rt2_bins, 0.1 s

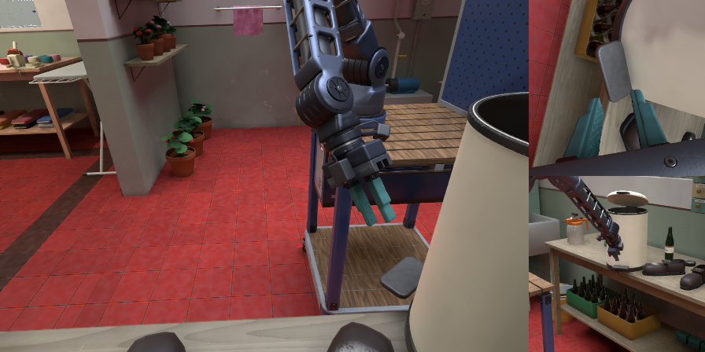R 343 663 925, -36 53 -77, -44 63 64, 30. Camera 545 1085 1245, -2 -88 -48, -100 4 -3

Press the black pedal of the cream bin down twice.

0 133 121 134 128 128 128 116
